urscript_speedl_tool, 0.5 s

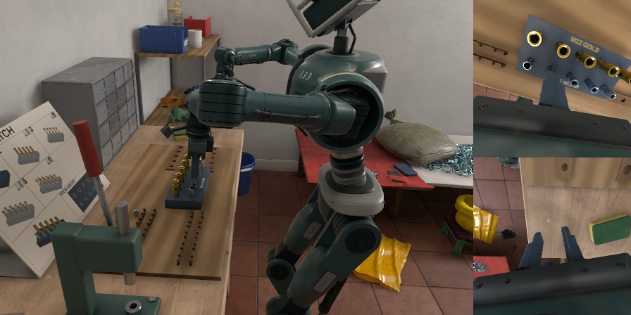R -37 465 1409, -1 100 -1, -98 -1 -20, 32. L -106 507 968, -9 100 2, -9 -2 100, 0. Base. Camera 598, 1 42 91, 100 -3 0

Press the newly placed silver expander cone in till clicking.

speedl(in_tool([0.000, 0.000, 0.000, 0.00, 0.00, 0.00]), a=5) # right
rq_move(181) # right
speedl(in_tool([0.005, 0.000, 0.012, 0.00, -0.26, 0.00]), a=5) # left
rq_move(255) # left
set_base([0.000, 0.000, 0.000])
